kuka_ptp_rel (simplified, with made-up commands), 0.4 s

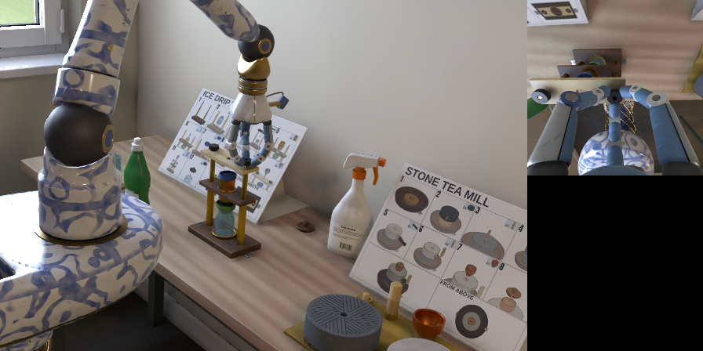R joints -35 23 -36 112 17 50 111, 471 34 922, 0 0 -100, -52 -86 0, 17, tips 0 -17 146, 14 8 146, -15 8 146. Torso joints 495. Base. Camera -457 -982 1441, 64 67 -37, 74 -67 8

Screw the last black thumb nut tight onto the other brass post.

PTP_REL {A1 -7.92, A2 2.99, A3 -10.26, A4 -0.17, A5 5.77, A6 1.71, A7 39.26}
GRIP(2.2)
